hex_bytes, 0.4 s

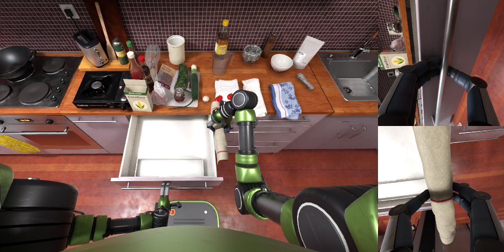R 149 703 383, 7 100 2, 100 -7 0, 33, tips 0 -26 145, 12 23 147, -12 25 147. L -119 926 160, 1 43 90, 1 90 -43, 0, tips 0 10 140, 12 -7 144, -12 -7 143. Base. Head 0 60. Camera 1736, 0 87 50, 100 0 0

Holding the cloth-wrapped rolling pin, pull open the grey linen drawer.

7FA8007FD800800800DAD8008008008008008008008008007FC8117C38008008009EC80087D82380077280C800770807800800800800800
